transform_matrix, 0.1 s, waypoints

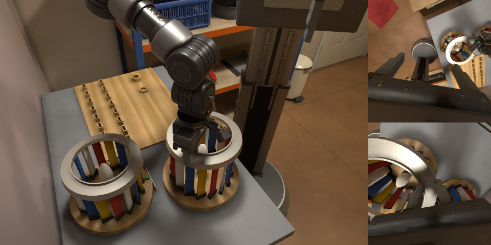R 503 -267 216, 0 0 -100, 96 -30 0, 31. L 458 -1 546, 0 0 -100, 0 -100 0, 110. Base. Camera 954 -221 759, -72 -10 -68, -14 99 0
right matrix: 0.296 0.955 0.003 0.503 0.955 -0.296 -0.004 -0.267 -0.003 0.004 -1.000 0.216; gripper: 0.031
left matrix: 1.000 0.001 0.000 0.458 0.001 -1.000 0.001 -0.001 0.000 -0.001 -1.000 0.546; gripper: 0.110
base: 0.000 0.000 0.000

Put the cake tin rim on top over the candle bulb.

right matrix: 0.305 0.952 0.003 0.503 0.952 -0.305 -0.001 -0.269 0.000 0.003 -1.000 0.210; gripper: 0.024
left matrix: 1.000 0.001 0.000 0.457 0.001 -1.000 0.001 -0.001 0.000 -0.001 -1.000 0.545
